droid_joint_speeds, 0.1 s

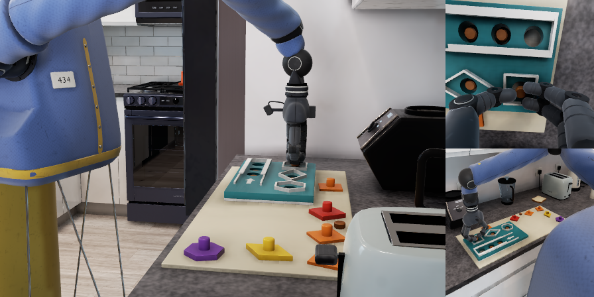R joints 113 -7 -110 92 -66 21 82, 661 271 44, 1 0 -100, -31 95 0, 10, tips 0 -17 159, 15 15 160, -15 15 160. Torso joints 654. Camera 1178 -1111 370, -46 87 -19, 88 47 0

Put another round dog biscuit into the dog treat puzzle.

[0.00, 0.00, 0.00, 0.00, 0.00, 0.00, 0.00, 1.00, 0.000, 0.000, 0.000, 0.000, 0.000, 0.000, 0.000, 0.000, 0.000, 0.000]
